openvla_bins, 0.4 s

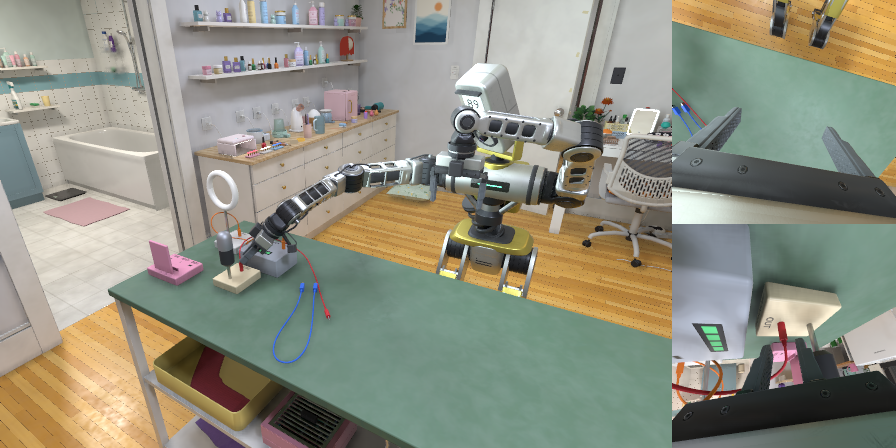R -280 101 1236, -68 65 33, -3 42 -91, 32. L 315 -63 1049, 2 91 42, 86 20 -47, 110. Base. Camera 1485, -2 -91 -42

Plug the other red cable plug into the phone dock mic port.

137 65 125 129 127 138 73 128 128 128 128 128 128 255 128 128 128
